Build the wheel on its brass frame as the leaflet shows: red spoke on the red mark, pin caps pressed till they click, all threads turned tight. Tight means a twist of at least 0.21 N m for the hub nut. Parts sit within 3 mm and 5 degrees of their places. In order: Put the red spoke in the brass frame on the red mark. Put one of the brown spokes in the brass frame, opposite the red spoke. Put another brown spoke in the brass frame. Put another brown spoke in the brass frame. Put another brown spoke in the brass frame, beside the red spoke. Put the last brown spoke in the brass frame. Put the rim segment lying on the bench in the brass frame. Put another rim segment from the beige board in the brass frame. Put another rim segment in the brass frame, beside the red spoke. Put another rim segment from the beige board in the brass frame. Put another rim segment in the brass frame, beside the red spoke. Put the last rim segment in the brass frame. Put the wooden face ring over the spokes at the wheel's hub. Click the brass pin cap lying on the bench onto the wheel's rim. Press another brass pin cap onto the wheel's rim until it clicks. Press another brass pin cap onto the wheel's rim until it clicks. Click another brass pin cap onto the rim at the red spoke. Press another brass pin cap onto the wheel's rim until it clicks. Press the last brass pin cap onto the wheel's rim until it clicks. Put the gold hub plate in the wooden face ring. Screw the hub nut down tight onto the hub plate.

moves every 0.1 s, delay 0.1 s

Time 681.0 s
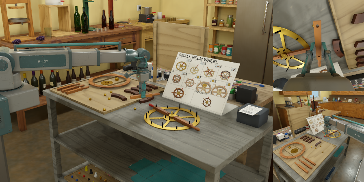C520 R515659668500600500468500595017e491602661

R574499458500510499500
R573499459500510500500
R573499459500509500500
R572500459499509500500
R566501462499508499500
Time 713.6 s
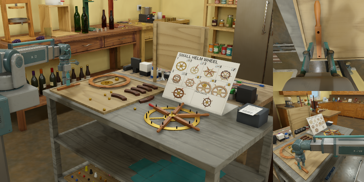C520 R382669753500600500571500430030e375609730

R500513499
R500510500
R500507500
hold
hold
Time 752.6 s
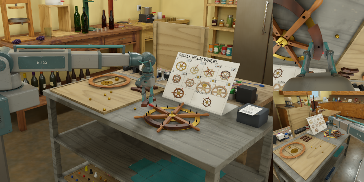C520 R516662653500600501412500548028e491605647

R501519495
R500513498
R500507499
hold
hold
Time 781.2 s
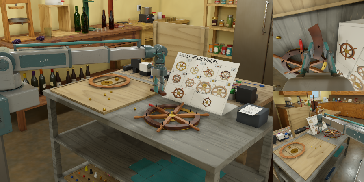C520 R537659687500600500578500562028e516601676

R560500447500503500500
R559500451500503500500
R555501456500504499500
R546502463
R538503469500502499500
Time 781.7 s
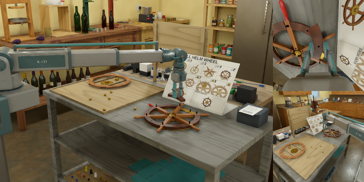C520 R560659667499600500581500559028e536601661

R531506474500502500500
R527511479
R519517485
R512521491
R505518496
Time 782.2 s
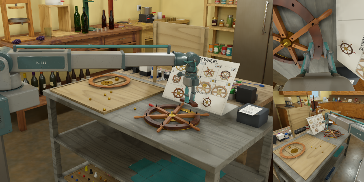C520 R574663656499600501582500557028e550606651

R502513498
hold
R500504500
hold
hold
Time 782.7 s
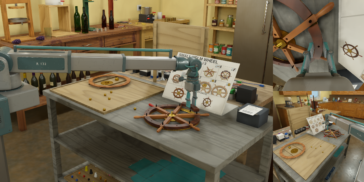C520 R575668655500600500582500557028e551609651

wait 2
R500501500
R499503500
R499505500
R499506500
R499506500
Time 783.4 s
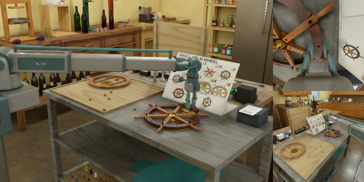C520 R575669655500600500582500557028e551610651

R499507499
R499507499
R499507499
R500507500
R500506500
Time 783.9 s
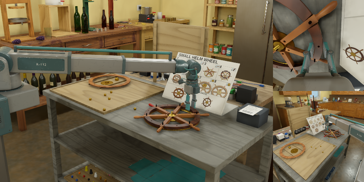C520 R575672655500600500582500557028e550614651

R500504500
R500502500
hold
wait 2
R500501500500500500512
hold
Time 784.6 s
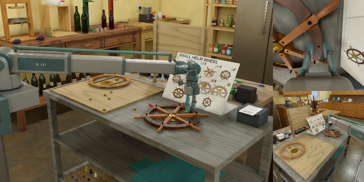C520 R575673655500600500582500557028e550614651

hold
hold
hold
hold
R500499500
R500491500
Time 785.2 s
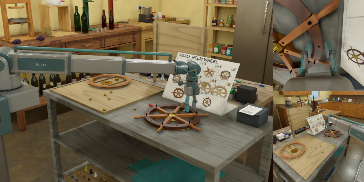C520 R575674655500600500582500557040e550615651

R499482501500500500504
R495473506500498500500
R488470513500494500500
R476475527500487500500
R464482540500481500500
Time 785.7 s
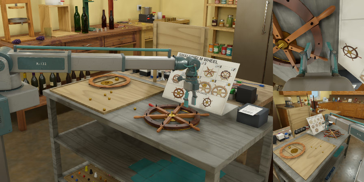C520 R573666656500600500581500559044e549608652

R454490551500476500500
R449495556500474500500
R446499559500473500500
R445500560500472500500
R445500560500471500500
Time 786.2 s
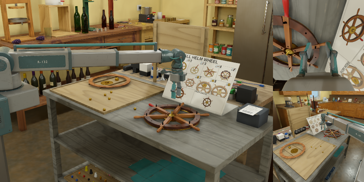C520 R552661680500600500553500585044e525603675

R445500560500471500500
R446500560500472501500
R446500560500472501500
R446500560500472501500
R445500560501472500500
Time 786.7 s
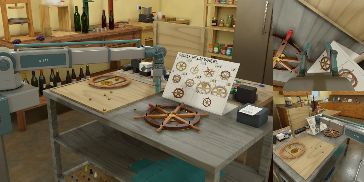C520 R528661705500600499513501599044e503603697

R445500561501472500500
R445500561501472500500
R445500560500472500500
R446500560500472501500
R446500559500472501500
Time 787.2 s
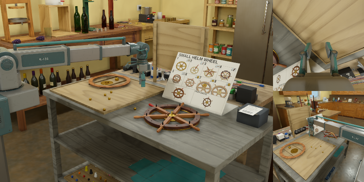C520 R506661729501600500475500597044e485603715

R448500558500473501500
R454501551500476500500
R461502543501480500500
R468505535501483500500
R473507530501486501500
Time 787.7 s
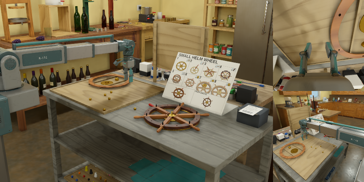C520 R485661752501600500441501581044e467603735

R479511524500489500500
R485515517500492500500
R491515510
R496512504
R498507501
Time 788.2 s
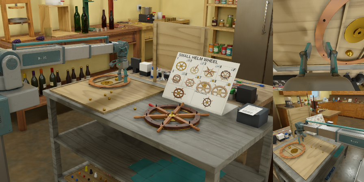C520 R476667761500600500429500570044e459608743

R499504500
hold
hold
hold
R500506500
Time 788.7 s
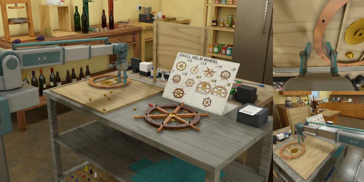C520 R476668762500600500429500570044e459609743

R500511500
R500511500
R500507500
hold
hold
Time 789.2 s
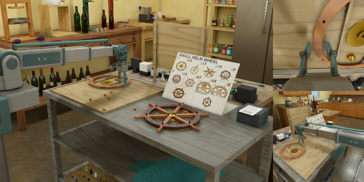C520 R476671762500600500429500570044e459612743

R500501500500500500473
hold
hold
hold
hold
hold
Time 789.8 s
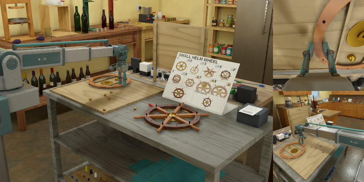C520 R476672762500600500429500570027e459612743

hold
hold
R500491500
R501482498
R505473491500499500500
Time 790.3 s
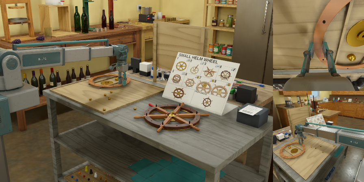C520 R476669761501600500429501570027e458610743

R512471480500498501500
R522477464501498501500
R530485450501497501500
R536492440500496500500
R539496435500496500500
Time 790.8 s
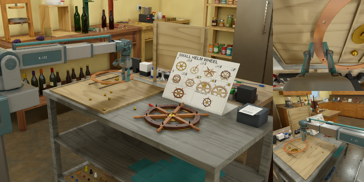C520 R484661749500600500427500568027e464603734

R540498433500496500500
R541499432500496500500
R541499432500496500500
R541500432500496500500
R541500432500496500500
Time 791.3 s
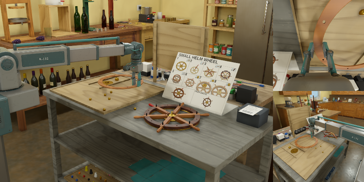C520 R503660717500600501422499562027e482602704

R542500432499496500500
R543499432499496500500
R544499433500496500500
R545499434500496500500
R546500435500496500500
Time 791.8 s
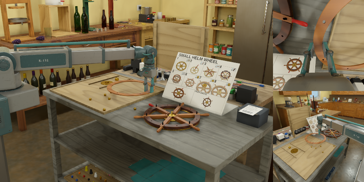C520 R522660688500600500418500557027e499602679

R548500437500496500500
R549500437500496500500
R550499438500496500500
R550499438500496500500
R550499438500496500500
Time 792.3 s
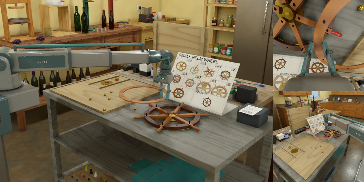C520 R542660664500600501415499552027e515602660

R550499438500495500500
R550500439500496500500
R548500441499496500500
R543501448499497500500
R537501455500497500500
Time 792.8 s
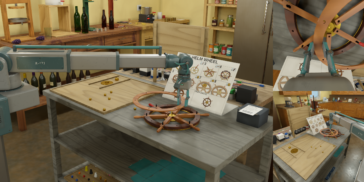C520 R565660636500600500411500546027e540602634

R530503463500497500500
R525505469
R520509475500498500500
R515512482
R509512489
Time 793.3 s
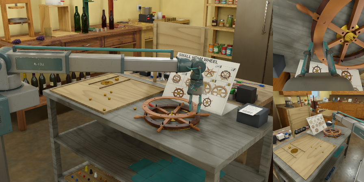C520 R575662623500600500410500543027e550604623

R504510495
R501506498
hold
hold
hold
